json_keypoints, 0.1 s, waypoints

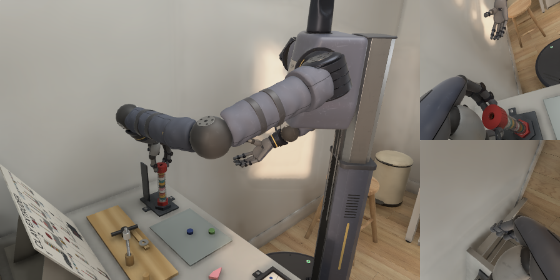R 272 -201 96, 94 32 11, 20 -25 -95, 96, tips 15 -12 123, 21 106 124, 4 106 125, -13 107 122, -28 104 102. L 530 116 166, 0 0 -100, 43 90 0, 31, tips 15 -23 124, 24 -69 125, 6 -68 125, -10 -42 56, -22 -42 51. Base. Camera 279 1027 638, 9 -92 -38, -100 -10 0
{"right": {"points": [159.0, -239.0, 81.9, 260.5, -186.7, 150.6, 283.5, -215.4, 40.6], "thumb": [15.0, -12.0, 123.1], "index": [21.1, 105.7, 124.2], "middle": [4.0, 106.3, 125.3], "ring": [-12.5, 106.7, 121.6], "little": [-28.1, 104.4, 102.2]}, "left": {"points": [529.6, 115.8, 285.8, 540.5, 138.7, 165.8, 518.9, 93.0, 165.8], "thumb": [14.7, -23.0, 124.3], "index": [24.0, -68.8, 125.0], "middle": [6.0, -68.2, 124.9], "ring": [-10.4, -41.8, 56.5], "little": [-21.8, -41.6, 51.3]}, "base": [0.0, 0.0, 0.000]}

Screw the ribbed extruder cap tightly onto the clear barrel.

{"right": {"points": [159.2, -239.3, 81.3, 260.4, -187.0, 150.5, 283.9, -215.7, 40.6], "thumb": [14.9, -12.0, 123.1]}, "left": {"points": [530.1, 116.1, 285.8, 545.1, 126.1, 165.7, 514.8, 105.4, 165.8], "thumb": [14.9, -36.8, 121.1], "index": [23.3, -61.5, 123.2], "middle": [5.9, -62.4, 123.8], "ring": [-10.3, -43.7, 55.5], "little": [-21.4, -41.5, 51.2]}, "base": [0.3, 0.0, 0.000]}
